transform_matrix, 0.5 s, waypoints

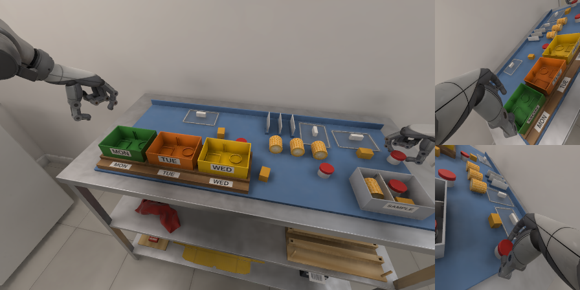R 585 -613 43, 3 3 -100, 83 55 4, 22, tips 15 23 123, 17 76 123, 7 48 70, -11 46 62. L 584 324 211, 0 0 -100, -82 58 0, 30, tips 14 -19 122, 17 -83 124, 7 -47 80, -11 -44 71. Base. Head 0 42. Camera 138 -1 496, 74 0 -67, 0 -100 0
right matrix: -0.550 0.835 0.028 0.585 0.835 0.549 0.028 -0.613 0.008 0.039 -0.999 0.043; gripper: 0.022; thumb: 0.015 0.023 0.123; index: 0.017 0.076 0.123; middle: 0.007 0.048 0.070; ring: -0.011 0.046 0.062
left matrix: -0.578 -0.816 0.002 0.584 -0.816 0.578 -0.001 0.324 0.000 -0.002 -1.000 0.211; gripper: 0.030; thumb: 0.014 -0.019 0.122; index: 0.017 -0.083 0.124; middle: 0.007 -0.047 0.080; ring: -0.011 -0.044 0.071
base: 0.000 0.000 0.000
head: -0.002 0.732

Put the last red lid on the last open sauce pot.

right matrix: -0.551 0.834 0.029 0.585 0.835 0.550 0.028 -0.613 0.007 0.040 -0.999 0.043; gripper: 0.024; thumb: 0.015 0.022 0.122; index: 0.017 0.077 0.123; ring: -0.011 0.045 0.062
left matrix: -0.578 -0.816 0.001 0.584 -0.816 0.578 -0.003 0.324 0.002 -0.003 -1.000 0.211; index: 0.016 -0.083 0.124; middle: 0.006 -0.047 0.080
base: 0.000 0.000 0.001
